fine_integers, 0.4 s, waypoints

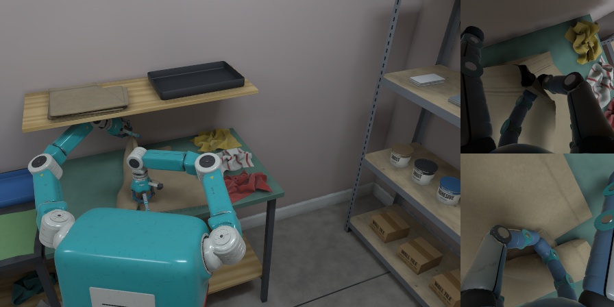R 415 119 815, 0 1 -100, -49 87 1, 0, tips 0 -6 118, 89 0 115, 0 3 115, -90 0 114. L 738 279 950, 65 -45 -61, 51 -35 79, 0, tips 0 8 121, 75 0 122, 0 -5 119, -75 0 122. Base. Camera -749 -392 1858, 83 11 -55, 13 -99 0
41465,11897,81490,-7987,30376,195,0,0,-612,11791,8851,0,11504,0,309,11545,-8956,0,11425,73850,27851,95039,20217,10605,5105,0,0,840,12086,7534,0,12215,0,-476,11917,-7530,0,12179,0,0,0

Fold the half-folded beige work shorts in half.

41362,12058,81538,-7988,30381,193,0,0,-30,11752,9323,0,11083,0,-321,11478,-9321,0,11045,73844,27851,95061,20212,10605,5109,0,0,-257,11387,7614,0,12135,0,894,11001,-7529,0,12177,-3,3,-6
